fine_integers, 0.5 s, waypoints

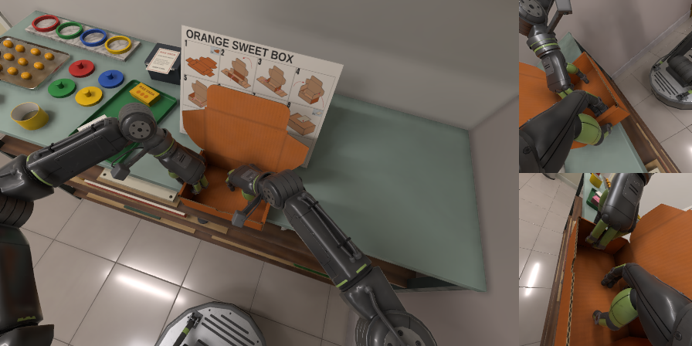R 523 159 877, 0 1 -100, 30 95 1, 52, tips 14 14 124, 23 79 125, 6 82 125, -10 41 65, -21 40 59. L 463 293 900, -3 13 -99, -15 98 14, 7, tips 16 -42 122, 23 -64 124, 6 -64 122, -10 -44 56, -22 -42 51. Base. Camera 299 24 1510, 43 18 -89, 49 -87 6
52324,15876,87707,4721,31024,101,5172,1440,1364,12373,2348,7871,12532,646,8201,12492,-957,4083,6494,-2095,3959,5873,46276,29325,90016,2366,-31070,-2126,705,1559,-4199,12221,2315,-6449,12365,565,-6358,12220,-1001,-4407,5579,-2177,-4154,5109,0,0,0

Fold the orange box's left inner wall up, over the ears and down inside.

52244,15765,86901,4684,31031,-113,5530,1490,1257,12432,2359,8209,12576,648,8185,12556,-959,4082,6493,-2070,3962,5888,46384,29374,90372,2515,-31234,491,0,1962,-7683,10288,2121,-5197,11974,555,-5405,11932,-997,-4314,5541,-2140,-4173,5112,-1,3,0
